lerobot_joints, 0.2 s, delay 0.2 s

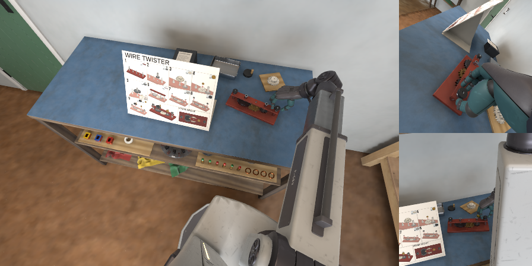R joints -8 83 153 37 -85 -95, 637 194 921, 0 -1 -100, -16 99 -1, 29, tips 16 25 122, 23 69 123, 5 68 123, -7 29 65, -17 31 57. Torso joints 703. Base. Head 34 63. Camera 6 207 1663, 37 26 -89, 57 -82 0
{"j1.pos": -8.0, "j2.pos": 82.6, "j3.pos": 153.1, "j4.pos": 36.8, "j5.pos": -85.2, "j6.pos": -95.3, "grip.pos": 31, "thumb_x.pos": 15.8, "thumb_y.pos": 25.1, "thumb_z.pos": 121.7, "index_x.pos": 23.2, "index_y.pos": 69.3, "index_z.pos": 122.6, "middle_x.pos": 5.2, "middle_y.pos": 68.3, "middle_z.pos": 123.1, "ring_x.pos": -7.4, "ring_y.pos": 28.9, "ring_z.pos": 65.2, "little_x.pos": -17.0, "little_y.pos": 31.0, "little_z.pos": 56.8, "t1.pos": 703.2, "forward.pos": 0.0, "left.pos": 0.0, "turn_left.pos": 0.0, "pan.pos": 34.5, "tilt.pos": 63.0}

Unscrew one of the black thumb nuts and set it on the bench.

{"j1.pos": -11.3, "j2.pos": 81.3, "j3.pos": 55.6, "j4.pos": 24.4, "j5.pos": -52.0, "j6.pos": -43.6, "grip.pos": 32, "thumb_x.pos": 14.8, "thumb_y.pos": 25.1, "thumb_z.pos": 121.7, "index_x.pos": 23.3, "index_y.pos": 70.1, "index_z.pos": 122.3, "middle_x.pos": 6.2, "middle_y.pos": 70.3, "middle_z.pos": 123.1, "ring_x.pos": -8.6, "ring_y.pos": 29.9, "ring_z.pos": 70.9, "little_x.pos": -18.0, "little_y.pos": 31.9, "little_z.pos": 66.7, "t1.pos": 703.2, "forward.pos": 0.0, "left.pos": 0.2, "turn_left.pos": 0.0, "pan.pos": 34.4, "tilt.pos": 63.0}
